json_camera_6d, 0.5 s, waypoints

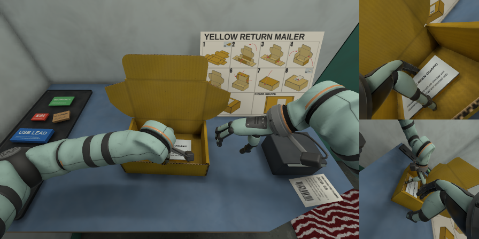R 131 67 418, -13 63 76, -93 -35 13, 45, tips 12 11 104, 17 68 106, 4 68 105. L -35 93 541, 0 67 74, -6 74 -67, 81, tips 12 8 104, 18 -87 105, 3 -87 105. Base. Head 0 35. Camera 1284, 0 -67 -74
{"right": {"position": [0.131, 0.067, 0.418], "rotation": [-0.346, 0.692, -0.634, -0.929, -0.349, 0.126], "gripper": 0.045, "thumb": [0.012, 0.011, 0.104], "index": [0.017, 0.068, 0.106], "middle": [0.004, 0.068, 0.105]}, "left": {"position": [-0.035, 0.093, 0.541], "rotation": [0.998, 0.041, -0.037, -0.055, 0.744, -0.666], "gripper": 0.081, "thumb": [0.012, 0.008, 0.104], "index": [0.018, -0.087, 0.105], "middle": [0.003, -0.087, 0.105]}, "base": [0.000, 0.000, 0.000], "head": [0.002, 0.612]}

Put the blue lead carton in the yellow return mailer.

{"right": {"position": [0.131, 0.067, 0.418], "rotation": [-0.346, 0.692, -0.634, -0.929, -0.348, 0.126], "gripper": 0.045, "thumb": [0.012, 0.011, 0.105], "index": [0.017, 0.069, 0.105], "middle": [0.004, 0.068, 0.105]}, "left": {"position": [-0.036, 0.065, 0.510], "rotation": [0.998, 0.041, -0.036, -0.055, 0.743, -0.667], "gripper": 0.081, "thumb": [0.012, 0.007, 0.104], "index": [0.018, -0.086, 0.105], "middle": [0.003, -0.087, 0.105]}, "base": [0.000, 0.000, 0.000], "head": [0.001, 0.612]}
